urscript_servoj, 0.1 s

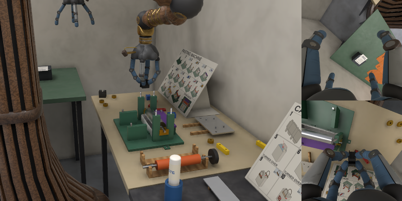R joints 29 71 -114 119 61 -78 36, 462 -5 181, 0 1 -100, 49 87 1, 30, tips 0 -25 178, 25 3 177, 3 24 177, -24 -2 177. L joints 14 93 100 130 -86 -80 -54, 204 661 382, 0 0 -100, 0 -100 0, 195, tips 0 110 179, 110 0 179, 0 -110 179, -110 0 179. Torso joints 545. Base. Camera 51 -1338 605, 30 89 -35, 95 -31 2
servoj([0.5125, 1.2462, -1.9982, 2.0734, 1.0621, -1.3660, 0.6263]) # right
rq_move(216) # right
set_thumb([0.000, -0.025, 0.178]) # right
set_index([0.025, 0.003, 0.177]) # right
set_middle([0.003, 0.024, 0.177]) # right
set_ring([-0.024, -0.002, 0.177]) # right
servoj([0.2441, 1.6255, 1.7492, 2.2712, -1.4974, -1.4017, -0.9463]) # left
rq_move(0) # left
set_thumb([0.000, 0.110, 0.179]) # left
set_index([0.110, 0.000, 0.179]) # left
set_middle([0.000, -0.110, 0.179]) # left
set_ring([-0.110, 0.000, 0.179]) # left
set_torso([0.545])
set_base([0.000, 0.000, 0.0000])

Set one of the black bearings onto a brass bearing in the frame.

servoj([0.6166, 1.2541, -1.9934, 2.1433, 1.0685, -1.4029, 0.7368]) # right
rq_move(235) # right
set_thumb([0.001, -0.018, 0.174]) # right
set_index([0.016, -0.008, 0.173]) # right
set_middle([-0.007, 0.015, 0.172]) # right
set_ring([-0.016, 0.007, 0.173]) # right
set_base([0.000, 0.000, -0.0002])
